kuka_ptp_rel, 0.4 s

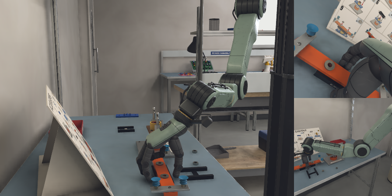R joints -63 30 69 -29 -76 54, 456 559 21, 0 0 -100, 98 20 0, 64, tips 20 14 149, 31 97 150, 8 98 150, -13 48 75. Torso joints 716. Base. Camera 425 1383 389, 9 -98 -17, -100 -9 -1

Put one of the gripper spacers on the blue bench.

PTP_REL {A1 0.05, A2 0.05, A3 3.01, A4 0.36, A5 -2.64, A6 -1.55}
GRIP(58.7)
SET_thumb({thumb_x -0.1, thumb_y 5.6, thumb_z 0.1})
SET_index({index_x 0.0, index_y -3.7, index_z 0.0})
SET_middle({middle_x 0.0, middle_y -4.2, middle_z 0.0})
SET_ring({ring_x 0.0, ring_y -0.1, ring_z 2.5})
